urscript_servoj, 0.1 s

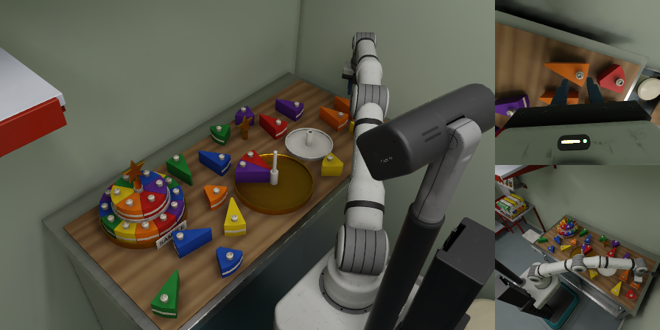R joints 56 59 39 -3 72 14, 488 -645 1021, 6 -17 -98, -93 -35 0, 35. Torso joints 511. Base. Camera -180 646 1941, 51 -53 -68, -72 -69 0
servoj([0.9721, 1.0302, 0.6780, -0.0458, 1.2563, 0.2463])
rq_move(174)
set_torso([0.511])
set_base([0.000, 0.000, 0.0000])

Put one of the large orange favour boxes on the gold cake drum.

servoj([0.9786, 1.0492, 0.6698, -0.0455, 1.2366, 0.2507])
set_base([0.000, 0.000, -0.0005])
